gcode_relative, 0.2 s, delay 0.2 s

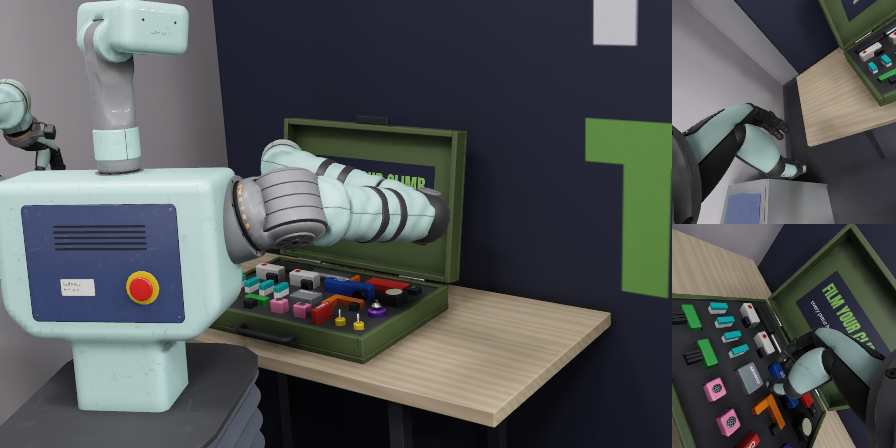R 500 -130 172, 0 0 -100, 100 -1 0, 24, tips 13 21 104, 17 58 105, 4 58 105. L 416 312 310, 0 0 -100, -100 0 0, 44, tips 13 -11 105, 18 -68 106, 3 -68 106. Base. Camera -1371 -610 780, 94 20 -29, 19 -98 -6

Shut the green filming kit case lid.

T1 G91 G1 X6.6 Y-3.2 Z31.6 A1.0 B-0.9 C-1.4 S23.6
T2 G91 G1 X-1.3 Y0.1 Z0.4 A0.0 B0.0 C0.0 S44.4
